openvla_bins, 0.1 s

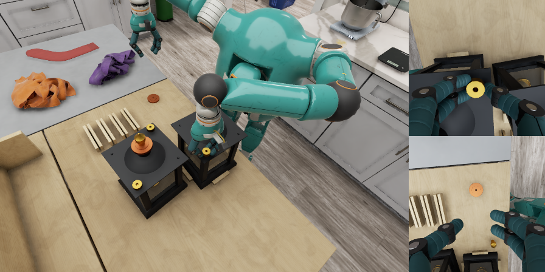R -223 -333 853, -6 60 80, 81 -44 39, 37, tips 0 -28 146, 12 26 147, -12 27 147. L 4 45 648, -4 60 80, -87 37 -32, 15, tips 0 17 145, 12 -16 147, -12 -14 146. Base. Camera 770, 7 -59 -80

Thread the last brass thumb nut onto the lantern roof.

128 128 128 128 128 128 75 128 128 128 128 128 128 128 128 128 129 127 128 125 155 164 1 128 128 128 128 128 128 128 128 128 128 128 128
